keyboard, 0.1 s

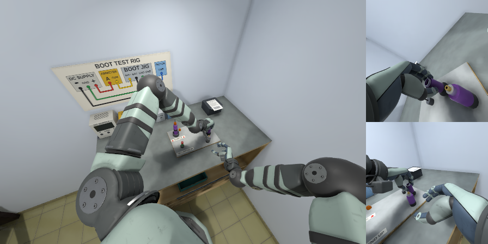R 182 593 346, -60 51 62, 72 0 69, 40, tips 13 13 105, 20 66 105, 5 65 105, -8 34 56. L 166 605 494, 18 95 25, -69 30 -66, 19, tips 13 -21 104, 20 -53 105, 5 -54 105, -9 -34 54. Base. Head 39 47. Camera 668, 0 74 67, 100 0 0

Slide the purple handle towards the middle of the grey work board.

L> a10 r1 s1 q2 x15 thumb 1 0 0 index -1 1 0 middle 0 1 0
